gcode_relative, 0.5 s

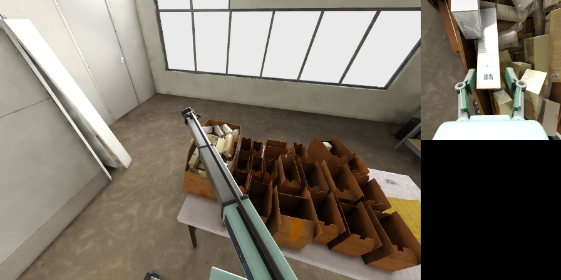R 929 533 230, 21 -29 -93, -13 -96 26, 60. Base. Camera 37 193 974, 74 21 -64, 27 -96 0

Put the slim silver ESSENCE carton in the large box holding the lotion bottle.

G91 G1 X-1.8 Y14.2 Z49.6 A-4.1 B3.2 C18.3 S59.5
